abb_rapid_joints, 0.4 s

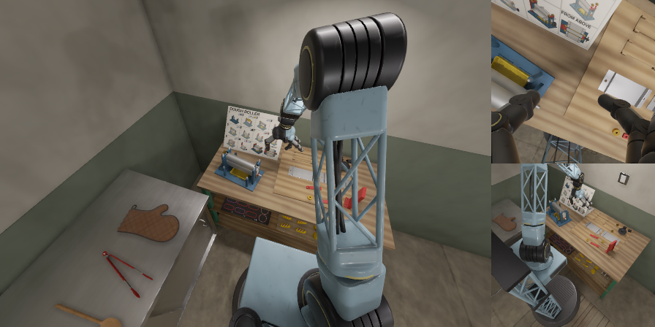R joints -34 33 -19 105 19 38 74, 698 245 1090, 11 4 -99, 35 -94 0, 87, tips 0 -62 176, 30 125 157, 0 49 178, -30 125 157. Torso joints 631. Base. Head 17 52. Camera 12 249 1775, 60 17 -79, 29 -96 1
MoveAbsJ [-34.0,33.0,-18.9,105.2,18.6,37.9,74.1], vmax, fine, tool0;
g_MoveTo 87.1;
Set_thumb [0.0,-61.9,176.1];
Set_index [30.3,124.7,157.1];
Set_middle [0.0,48.5,178.1];
Set_ring [-30.3,124.8,156.7];
Set_torso [631.3];
Set_base [0.0,0.0,0.0];
Set_head [16.6,51.6];

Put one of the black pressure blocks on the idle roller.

MoveAbsJ [-28.6,36.3,-24.2,104.2,22.9,35.0,81.9], vmax, fine, tool0;
g_MoveTo 56.7;
Set_thumb [0.0,-47.8,176.1];
Set_index [30.3,124.3,156.9];
Set_middle [0.0,30.2,178.2];
Set_head [16.5,51.6];
